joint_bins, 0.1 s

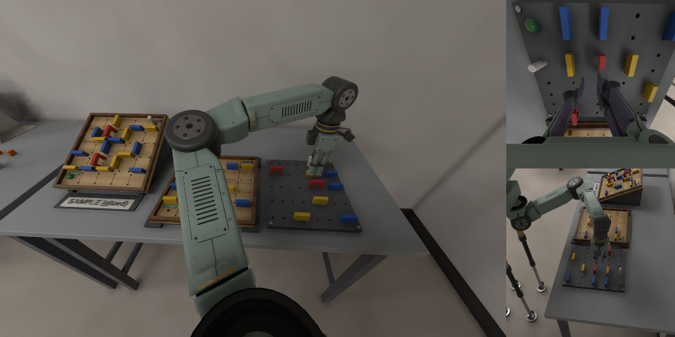R joints -30 109 82 96 70 96 22, 699 -180 97, -1 0 -100, -100 0 1, 22. Torso joints 578. Base. Camera 240 5 495, 74 4 -67, 6 -100 0

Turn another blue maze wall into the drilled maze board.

140 127 132 115 130 128 129 47 128 128 128 128
